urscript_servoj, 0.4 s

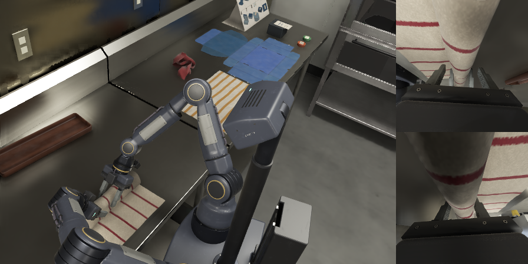R joints 17 34 26 113 -1 26 -72, 456 -72 32, 16 56 -82, -96 26 -1, 52. L joints 7 43 29 96 -5 44 -89, 469 -9 61, -6 -58 -81, 96 -26 12, 78. Torso joints 522. Base. Camera 5 654 1160, 15 -73 -67, -94 -31 12
servoj([0.3034, 0.5879, 0.4515, 1.9661, -0.0228, 0.4527, -1.2597]) # right
rq_move(133) # right
servoj([0.1201, 0.7478, 0.5020, 1.6791, -0.0816, 0.7701, -1.5449]) # left
rq_move(73) # left
set_torso([0.522])
set_base([0.000, 0.000, 0.0000])

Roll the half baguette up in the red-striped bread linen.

servoj([0.1531, 0.5008, 0.3134, 2.1870, -0.1420, 0.0306, -1.2599]) # right
rq_move(140) # right
servoj([0.0282, 0.8844, 0.4344, 1.4137, -0.0534, 1.1431, -1.3876]) # left
